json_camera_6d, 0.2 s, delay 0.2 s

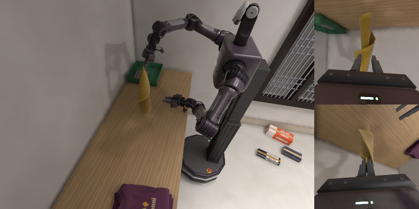R -88 -271 1177, -31 77 56, 39 64 -66, 3. L 63 -40 1235, -81 -14 56, -53 59 -61, 30. Base. Camera 1145, 2 -71 -70
{"right": {"position": [-0.088, -0.271, 1.177], "rotation": [0.864, -0.013, 0.504, 0.394, 0.641, -0.659], "gripper": 0.003}, "left": {"position": [0.063, -0.040, 1.235], "rotation": [0.247, 0.793, 0.557, -0.527, 0.592, -0.609], "gripper": 0.030}, "base": [0.000, 0.000, 0.000]}

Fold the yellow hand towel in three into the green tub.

{"right": {"position": [-0.088, -0.272, 1.177], "rotation": [0.864, -0.012, 0.503, 0.393, 0.641, -0.659], "gripper": 0.000}, "left": {"position": [0.063, -0.041, 1.236], "rotation": [0.246, 0.793, 0.558, -0.528, 0.592, -0.609], "gripper": 0.030}, "base": [0.000, 0.000, 0.000]}
